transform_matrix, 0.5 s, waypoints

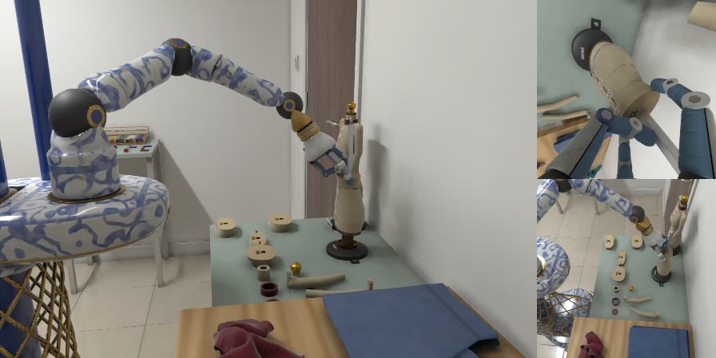R 690 158 214, 55 -19 -81, 77 -26 58, 69, tips 0 29 102, 45 20 147, -45 21 147. Base. Camera 331 -967 533, 13 96 -26, 99 -14 -2
matrix: 0.324 0.769 0.551 0.690 0.946 -0.259 -0.194 0.158 -0.006 0.585 -0.811 0.214; gripper: 0.069; thumb: 0.000 0.029 0.102; index: 0.045 0.020 0.147; middle: -0.045 0.021 0.147
base: 0.000 0.000 0.000

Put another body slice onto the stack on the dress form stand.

matrix: 0.325 0.769 0.551 0.690 0.946 -0.260 -0.194 0.158 -0.006 0.584 -0.811 0.211; gripper: 0.084; index: 0.059 0.028 0.146; middle: -0.059 0.029 0.146
